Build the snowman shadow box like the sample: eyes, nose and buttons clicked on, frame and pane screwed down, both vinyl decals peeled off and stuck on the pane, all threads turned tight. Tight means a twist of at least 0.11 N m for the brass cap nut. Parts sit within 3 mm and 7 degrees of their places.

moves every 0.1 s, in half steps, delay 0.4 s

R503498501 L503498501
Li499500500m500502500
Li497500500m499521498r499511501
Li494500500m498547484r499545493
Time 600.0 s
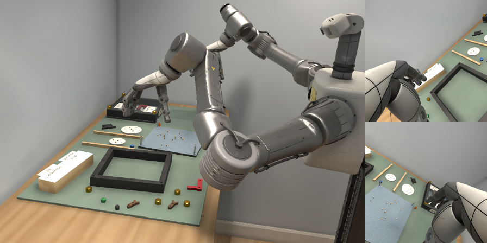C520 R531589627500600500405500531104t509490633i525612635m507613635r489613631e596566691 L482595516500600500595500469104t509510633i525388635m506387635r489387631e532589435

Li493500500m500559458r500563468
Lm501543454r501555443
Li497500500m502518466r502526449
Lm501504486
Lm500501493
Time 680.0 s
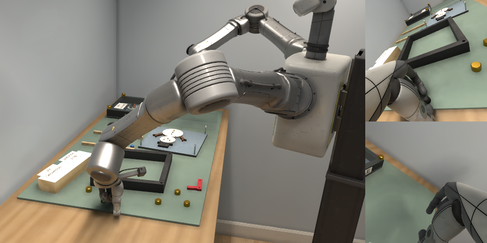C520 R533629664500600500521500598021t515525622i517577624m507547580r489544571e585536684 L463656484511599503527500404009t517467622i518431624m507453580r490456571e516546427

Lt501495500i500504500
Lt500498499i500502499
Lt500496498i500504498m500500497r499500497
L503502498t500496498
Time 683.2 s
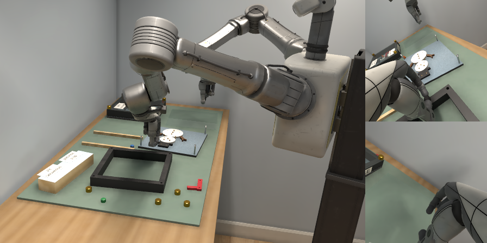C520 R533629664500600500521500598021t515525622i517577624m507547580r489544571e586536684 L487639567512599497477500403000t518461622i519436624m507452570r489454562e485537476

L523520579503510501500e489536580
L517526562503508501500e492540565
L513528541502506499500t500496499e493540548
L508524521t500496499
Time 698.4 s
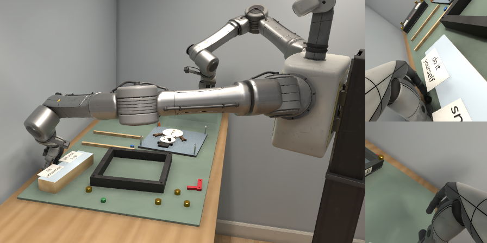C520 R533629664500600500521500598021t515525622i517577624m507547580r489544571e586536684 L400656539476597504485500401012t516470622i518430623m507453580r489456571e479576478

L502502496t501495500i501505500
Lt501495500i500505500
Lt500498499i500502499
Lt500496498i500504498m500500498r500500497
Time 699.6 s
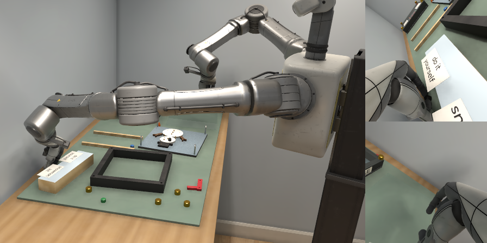C520 R533629664500600500521500598021t515525622i517577624m507547580r489544571e586536684 L400656539476597504485500401000t518460622i519436623m507453575r489456567e479576478

L504484500t500496499m500499498r500499498
L505478501t500497499i500503500m500499500r500499500
L510468506t500497499m500500501r500500502
L518456511t500497499m500500502
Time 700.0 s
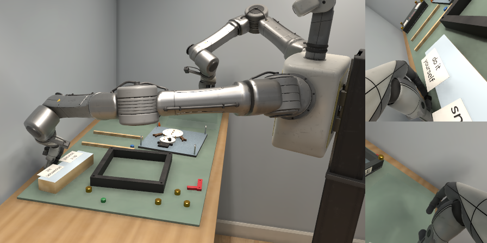C520 R533629664500600500521500598021t515525622i517577624m507547580r489544571e586536684 L400656539476597504485500401000t518460622i519436623m507453571r489455563e479575478

L530448520500498500500i501504498m500500502
L545442529e506448483
L565442543
L582446557500498500500
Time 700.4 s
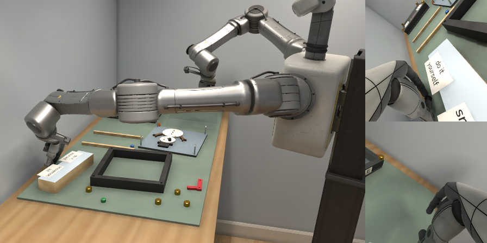C520 R532629664500600500521500598021t515525622i517577624m507547580r489544571e586536684 L401650540476597504485500401000t518460623i518435624m507452571r489455563e479571475

L595454563r500500501
L600464569500498500500t500496498e509440504
L604474571502498499500t500495498i500504498m500500499r500500499e507436519
L605480573502498499500t500494498i501505498e504442530
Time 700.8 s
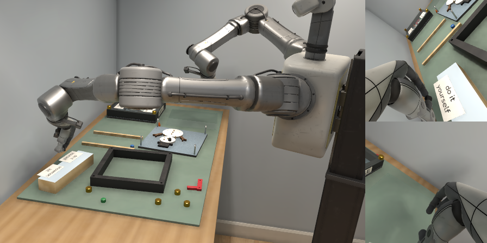C520 R533629664500600500521500598021t515525622i517577624m507547580r489544571e586536684 L412639548476597503486500401000t518461623i519436624m507452573r489455564e482558469

L604488571500496500500t500495498m500500498r500499498e502450538
L606494570t500495498r500499498
L609500571501498497500t500495498m500500498
L607506572
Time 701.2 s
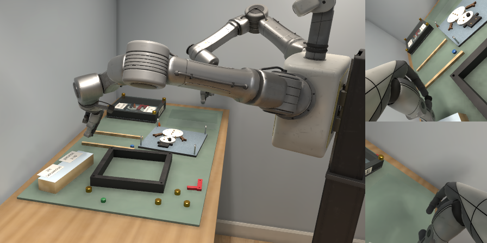C520 R533629664500600500521500598021t515525622i517577624m507547580r489544571e586536684 L434632563476597503488500401000t518460622i519436624m507452572r489455564e484543471

L604512571502496499500
L602518572
L597524566503498501500
L589530561503498501500
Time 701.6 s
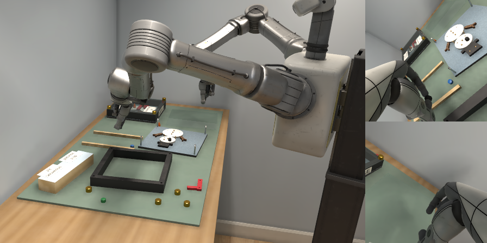C520 R533629664500600500521500598021t515525622i517577624m507547580r489544571e585536684 L457631579476597501490499400000t518460622i519436624m507452570r489454562e483542478

L577538552
L560542539e490556550
L542544524t500496499e493546536
L524542514500498500500t500497499i500504499m500500501r500500501
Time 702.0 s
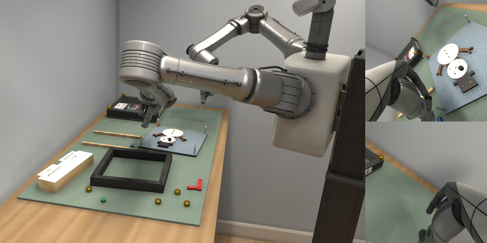C520 R533629664500600500521500598021t515525622i517577624m507547580r489544571e585536684 L478636594476597501492499400000t518460622i519436624m507452570r489454562e478557488

L513532506t500497499m500500502r500501502
L504516500t500497499m500500503
L502504499t500497499r500501502
hold
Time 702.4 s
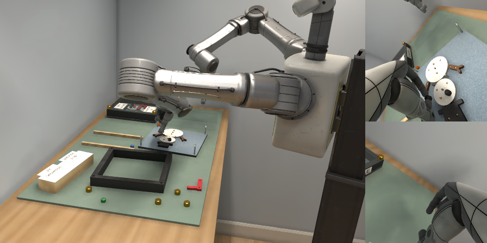C520 R533629664500600500521500598021t515525622i517577624m507547580r489544571e586536684 L490645602476597501493500400000t518460622i519436624m507452570r489454562e476568497

hold
hold
hold
L501498497
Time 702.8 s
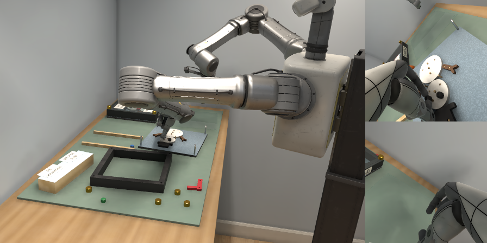C520 R533629664500600500521500598021t515525622i517577624m507547580r489544571e586536684 L491649603476597501494500400000t518461622i519436624m507452572r489455564e476570498

L500498496
hold
L501500497
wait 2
L501498502
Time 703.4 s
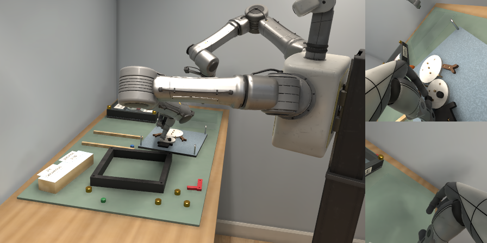C520 R533629664500600500521500598021t515525622i517577624m507547580r489544571e586536684 L491649603476597501494500400000t518461622i519436624m507452573r489455565e476570497

L501500502
L501502502
L502504499
L502504499
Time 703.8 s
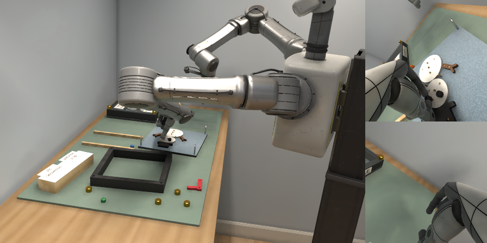C520 R533629664500600500521500598021t515525622i517577624m507547580r489544571e586536684 L490649603476597501494500400000t518461622i519436624m507452573r489455565e476570497

L502504499
L502504499
L501504497
L501504497
